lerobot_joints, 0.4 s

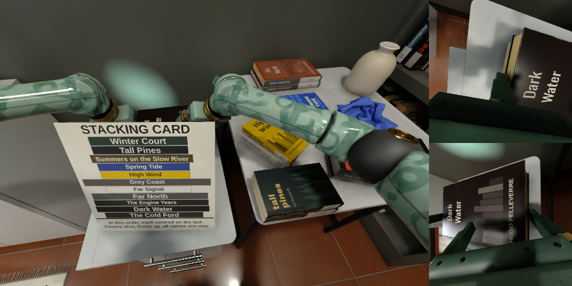R joints 89 5 -81 76 83 -67 66, 612 129 780, 28 51 -81, 45 -82 -36, 110. L joints 106 66 -106 106 96 -69 79, 566 336 750, 28 -10 -96, 26 -95 17, 0. Torso joints 166. Base. Head 9 52. Camera 225 12 1190, 61 9 -78, 15 -99 0
{"right_j1.pos": 89.1, "right_j2.pos": 4.7, "right_j3.pos": -81.2, "right_j4.pos": 76.1, "right_j5.pos": 82.7, "right_j6.pos": -66.6, "right_j7.pos": 66.0, "right_grip.pos": 100, "left_j1.pos": 106.3, "left_j2.pos": 65.9, "left_j3.pos": -105.7, "left_j4.pos": 106.2, "left_j5.pos": 96.1, "left_j6.pos": -68.6, "left_j7.pos": 79.5, "left_grip.pos": 0, "t1.pos": 165.9, "forward.pos": 0.0, "left.pos": 0.0, "turn_left.pos": 0.0, "pan.pos": 8.6, "tilt.pos": 51.6}

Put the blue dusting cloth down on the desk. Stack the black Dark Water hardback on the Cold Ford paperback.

{"right_j1.pos": 86.6, "right_j2.pos": 3.7, "right_j3.pos": -81.0, "right_j4.pos": 75.2, "right_j5.pos": 81.5, "right_j6.pos": -63.0, "right_j7.pos": 62.9, "right_grip.pos": 100, "left_j1.pos": 104.1, "left_j2.pos": 65.9, "left_j3.pos": -105.4, "left_j4.pos": 106.0, "left_j5.pos": 94.4, "left_j6.pos": -64.8, "left_j7.pos": 78.2, "left_grip.pos": 0, "t1.pos": 166.3, "forward.pos": 0.0, "left.pos": 0.0, "turn_left.pos": 0.0, "pan.pos": 8.6, "tilt.pos": 51.6}
